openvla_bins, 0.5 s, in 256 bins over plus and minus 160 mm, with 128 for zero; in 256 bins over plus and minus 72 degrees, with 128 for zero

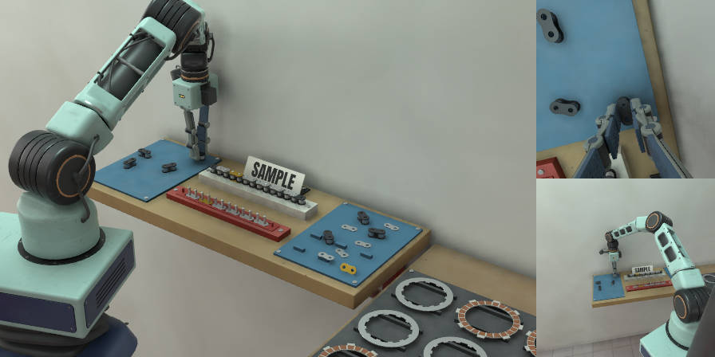R -166 -70 2128, 1 88 47, 61 -38 70, 17. Base. Camera 1846, 0 -89 -47

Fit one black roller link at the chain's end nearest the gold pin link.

123 133 58 128 128 128 20 128 128 128
